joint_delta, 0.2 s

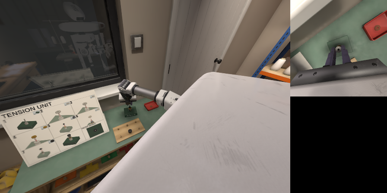R joints 95 98 -92 103 -101 73 -126, 666 -403 107, 27 -26 -93, -68 -73 0, 18. Torso joints 606. Base. Camera 225 -66 610, 50 -60 -62, -76 -64 0

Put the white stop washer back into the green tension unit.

R499492488502488491505496 B500500500
